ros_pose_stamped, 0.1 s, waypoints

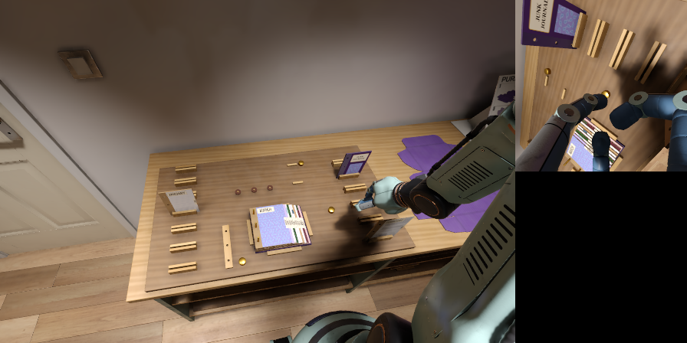R 373 -185 164, 53 -1 -85, -84 16 -52, 9, tips 0 0 147, 16 9 109, -16 9 109. Base. Head -9 52. Camera 43 199 765, 61 -9 -78, -15 -99 0
pose: {position: {x: 0.3734, y: -0.1847, z: 0.1639}, orientation: {x: -0.622, y: 0.734, z: -0.179, w: 0.207}}
gripper: {position: 0.0093}
thumb: {thumb_x: 0.0000, thumb_y: -0.0001, thumb_z: 0.1468}
index: {index_x: 0.0164, index_y: 0.0094, index_z: 0.1086}
middle: {middle_x: -0.0165, middle_y: 0.0095, middle_z: 0.1085}
base: {forward: 0.0000, left: 0.0000, turn_left: 0.000}
head: {pan: -0.149, tilt: 0.900}

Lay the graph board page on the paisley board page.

pose: {position: {x: 0.3367, y: -0.2204, z: 0.1752}, orientation: {x: -0.629, y: 0.717, z: -0.167, w: 0.250}}
gripper: {position: 0.0098}
thumb: {thumb_x: 0.0000, thumb_y: -0.0003, thumb_z: 0.1472}
index: {index_x: 0.0162, index_y: 0.0100, index_z: 0.1084}
middle: {middle_x: -0.0164, middle_y: 0.0092, middle_z: 0.1082}
base: {forward: -0.0002, left: -0.0001, turn_left: 0.000}
head: {pan: -0.155, tilt: 0.899}
